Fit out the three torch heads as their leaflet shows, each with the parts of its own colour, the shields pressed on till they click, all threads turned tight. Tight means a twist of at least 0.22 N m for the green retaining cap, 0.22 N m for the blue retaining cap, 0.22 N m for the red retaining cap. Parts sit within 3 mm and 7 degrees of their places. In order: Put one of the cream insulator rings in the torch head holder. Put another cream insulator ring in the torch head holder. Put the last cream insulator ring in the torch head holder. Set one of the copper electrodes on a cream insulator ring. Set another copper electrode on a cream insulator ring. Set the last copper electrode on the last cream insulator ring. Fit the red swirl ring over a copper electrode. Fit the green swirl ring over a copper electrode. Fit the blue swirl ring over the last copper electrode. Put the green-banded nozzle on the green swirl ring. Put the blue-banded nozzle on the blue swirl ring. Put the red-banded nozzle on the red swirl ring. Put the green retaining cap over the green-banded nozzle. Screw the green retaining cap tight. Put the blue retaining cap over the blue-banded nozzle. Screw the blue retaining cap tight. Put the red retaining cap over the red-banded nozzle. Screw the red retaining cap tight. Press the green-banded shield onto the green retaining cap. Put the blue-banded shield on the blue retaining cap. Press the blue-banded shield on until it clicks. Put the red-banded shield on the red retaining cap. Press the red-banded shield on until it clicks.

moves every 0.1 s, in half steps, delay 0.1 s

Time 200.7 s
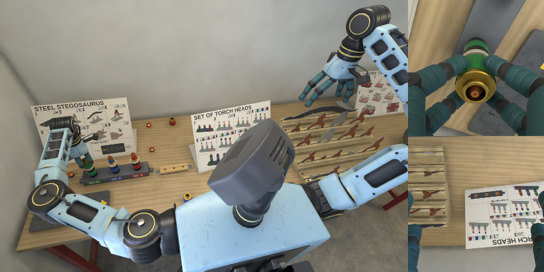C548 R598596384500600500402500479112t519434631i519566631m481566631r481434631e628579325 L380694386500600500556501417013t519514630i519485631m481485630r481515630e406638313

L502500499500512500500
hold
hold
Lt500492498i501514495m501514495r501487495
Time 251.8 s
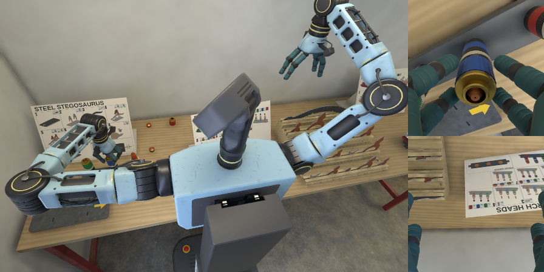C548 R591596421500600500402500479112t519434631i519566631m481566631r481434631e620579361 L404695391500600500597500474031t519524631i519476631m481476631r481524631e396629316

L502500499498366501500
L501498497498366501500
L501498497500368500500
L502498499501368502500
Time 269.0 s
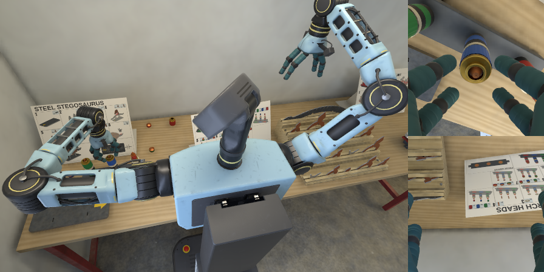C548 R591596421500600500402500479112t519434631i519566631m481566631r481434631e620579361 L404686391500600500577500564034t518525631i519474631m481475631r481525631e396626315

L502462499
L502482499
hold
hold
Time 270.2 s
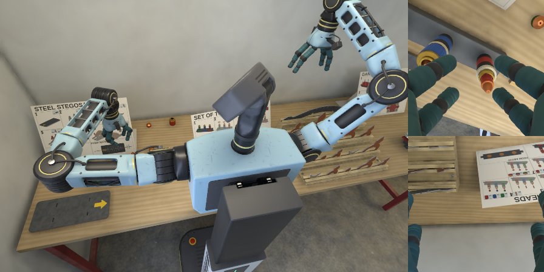C548 R605597436499600499402499480112t519434631i519566631m481566631r481434631e631579373 L417675407500600499577501563034t518525631i519474631m481475631r481525631e406626328

hold
hold
hold
hold
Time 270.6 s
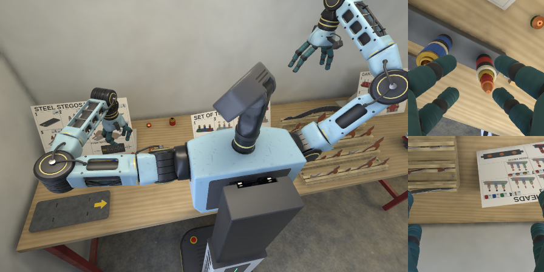C548 R602595432500600501402500480112t519434631i519566631m481566631r481434631e632579374 L415676404501600500577499563034t518524631i519474631m481475631r481525631e408625329

hold
hold
hold
hold
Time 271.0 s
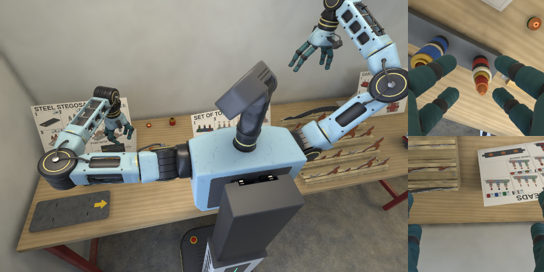C548 R604597436500600500402500480112t519434631i519566631m481566631r481434631e632579374 L417676407500600499578500563034t518524631i519474631m481475631r481525631e408626330

hold
hold
hold
L516498523500490500500t500510500i500491500m500491500r500509500
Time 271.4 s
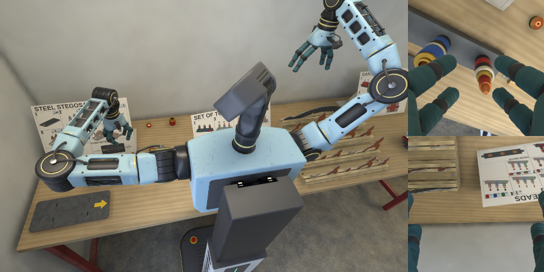C548 R603596434500600500402500480112t519434631i519566631m481566631r481434631e632579374 L416676406501600500577500563034t518524631i519474631m481475631r481525631e408626330

L531498544499478498500
L547500575497462495500
L558504594495448493500e510608634
L565504608495436493500e522576638
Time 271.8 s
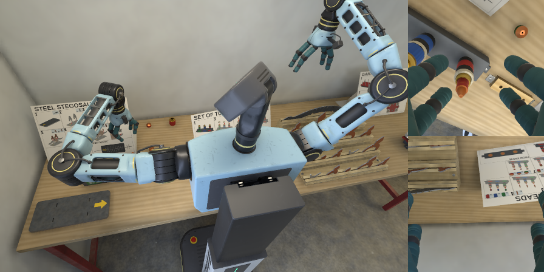C548 R603596434500600500402500480112t519434631i519566631m481566631r481434631e632579374 L421675415503600498567499574051t518534631i519466631m481467631r481533631e406636340

L570504612495428493500e530532632
L571504614495422493500e534504620
L570506612497418492500e537496603
L568510609500414490500
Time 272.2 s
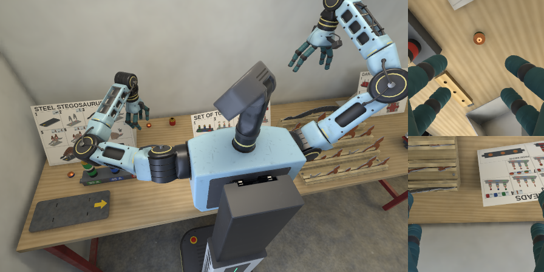C548 R603596435500600500402500480112t519434631i519566631m481566631r481434631e632579374 L433677435509600497528501596052t518534631i519466631m481466631r481534631e411646364

L566514610502410489500
L566520610504410488500
L566524610505410489500
L564530607508410490500
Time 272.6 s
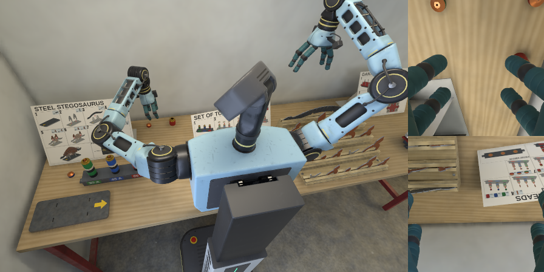C548 R603596435500600500402500480112t519434631i519566631m481566631r481434631e632579374 L445680456516599503474501597052t518534631i519466631m481466631r481534631e419647380

L564538604509412492500
L561550599512416492500
L556562595513420494500
L548578584511426495500
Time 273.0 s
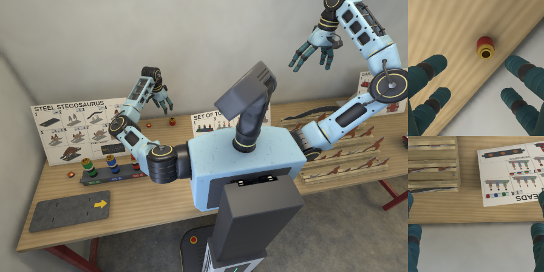C548 R604596435500600500402500480112t519434631i519566631m481566631r481434631e632579374 L456687475517597515429501570052t518534631i519466631m481466631r481534631e430649392

L541592569511432495500
L529592548511446498500
L516580530509460499500
L505550514507476500500
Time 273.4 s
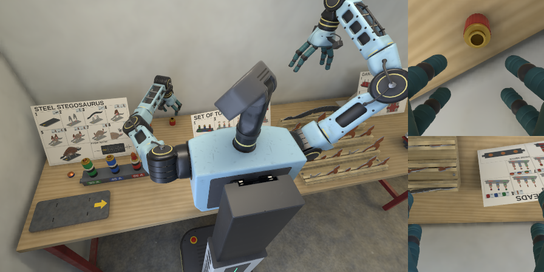C548 R604596435500600500402500480112t519434631i519566631m481566631r481434631e632579374 L463703487511596525408501538052t518534631i519466631m481466631r481534631e440654398

L499524503
hold
hold
hold
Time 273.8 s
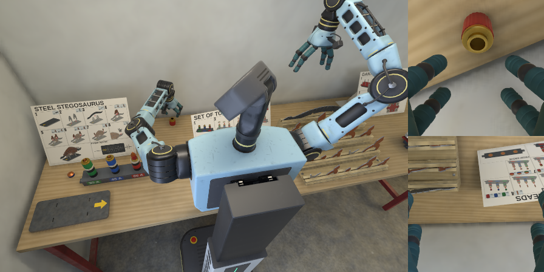C548 R604596435500600500402500480112t519434631i519566631m481566631r481434631e632579374 L463707488509596528405500531052t518534631i519466631m481466631r481534631e442657398

hold
hold
L498500497
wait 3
L500524500
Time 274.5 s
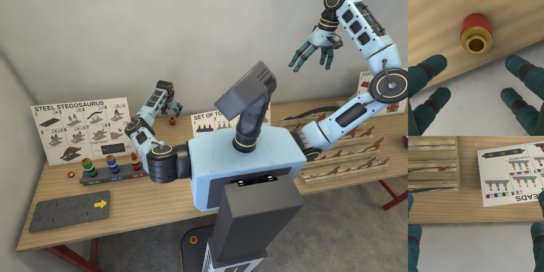C548 R604596435500600500402500480112t519434631i519566631m481566631r481434631e632579374 L463708488509596528405500531052t518534631i519466631m481466631r481534631e442657398

L501550502
L501566504
L501564504
L501544502
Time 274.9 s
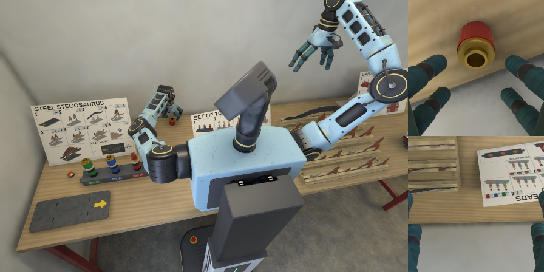C548 R604596435500600500402500480112t519434631i519566631m481566631r481434631e632579374 L463715489509596528405500531052t518534631i519466631m481466631r481534631e444659398

hold
hold
hold
hold
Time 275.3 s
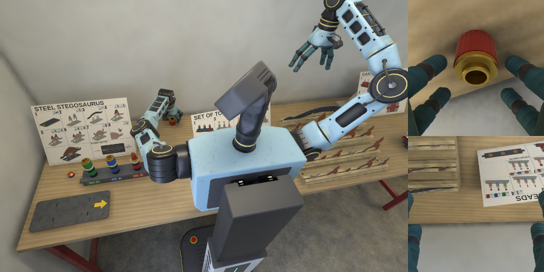C548 R604596435500600500402500480112t519434631i519566631m481566631r481434631e632579374 L463721490509596528405500531052t518534631i519466631m481466631r481534631e446661398

Lt500494500i500506500m500506500r500494500
Lt500488500i500512500m500512500r500488500
Lt500488500m500512500r500488500
Lt500498500i500503500m500503500r500497500
Lt500495499i500509498m500509498r500491498
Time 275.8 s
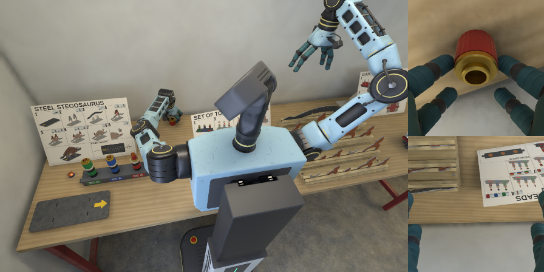C548 R604596435500600500402500480112t519434631i519566631m481566631r481434631e632579374 L463721490509596528405500531035t518525631i519474631m481475631r481525631e446661398

Lt500490497i500517495m500515495r500485495
Lt500487496i500520494m500518494r500482494
Li500518494m500512495r500488495
Lt500486496i500521493m500509497r500492497
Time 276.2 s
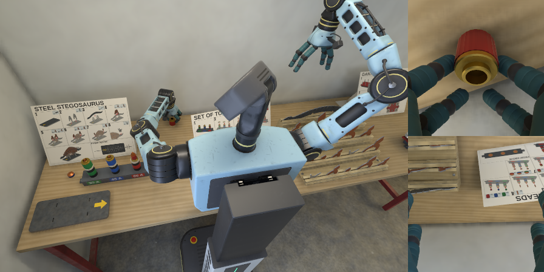C548 R604596435500600500402500480112t519434631i519566631m481566631r481434631e632579374 L463721490509596528405500531032t518524631i519476631m481488627r481512627e446661398

Lm500504499r500496499
hold
hold
L498472494
L496440491
